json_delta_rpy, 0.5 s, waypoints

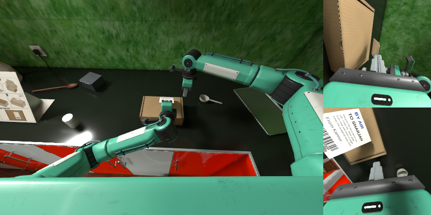R 625 -139 142, -8 1 -100, 97 -22 -8, 0. L 537 -27 169, 93 -4 -37, 37 -3 93, 0. Base. Head 0 52. Camera 131 -1 653, 61 0 -79, -1 -100 0

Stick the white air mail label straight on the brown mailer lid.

{"right": {"position": {"x": 1.7, "y": 31.2, "z": -8.0}}, "left": {"position": {"x": 3.2, "y": 4.0, "z": -25.5}}, "base": {"forward": -0.1, "left": 0.0, "turn_left": 0.0}}
